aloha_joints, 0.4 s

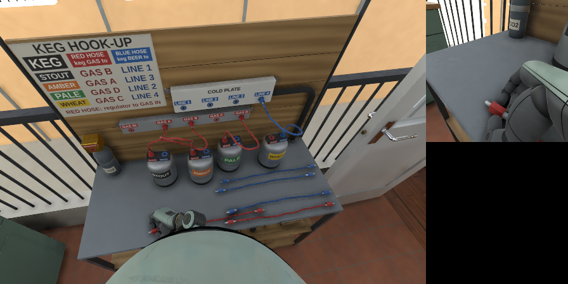R joints -8 -11 89 49 -60 -32, 387 227 -1, -29 47 -84, 84 54 1, 10, tips 23 35 128, 23 77 131, 7 52 90, -14 48 79. Torso joints 699. Base. Camera 104 -7 953, 63 -5 -78, -9 -100 0
[-0.145, -0.199, 1.557, 0.851, -1.041, -0.555, 0.09, 0.023, 0.035, 0.128, 0.023, 0.077, 0.131, 0.007, 0.052, 0.090, -0.014, 0.048, 0.079, 0.699, 0.000, 0.000, 0.000]

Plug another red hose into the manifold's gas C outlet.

[-0.142, -0.190, 1.531, 0.861, -1.041, -0.563, 0.00, 0.023, 0.044, 0.125, 0.025, 0.068, 0.127, 0.008, 0.052, 0.086, -0.013, 0.048, 0.076, 0.698, 0.000, 0.000, 0.000]
